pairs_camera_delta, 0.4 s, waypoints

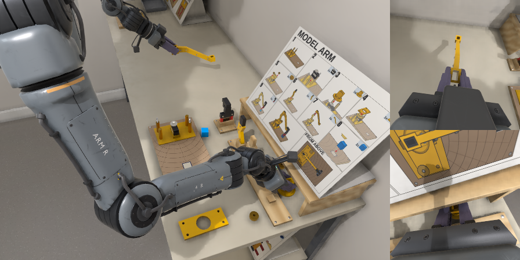R 283 162 910, 68 39 62, 22 70 -68, 21. L -84 -335 1235, 73 38 57, 18 70 -69, 22. Base. Camera 793, 1 -70 -71

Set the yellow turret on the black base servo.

R: position x=-2 y=-4 z=-4 rotation rx=-0.1 ry=+0.0 rz=+0.0 grip=-21 | L: position x=+0 y=+0 z=+0 rotation rx=+0.0 ry=+0.1 rz=-0.1 grip=-22 | base forward=+0 left=+0 turn_left=+0.0
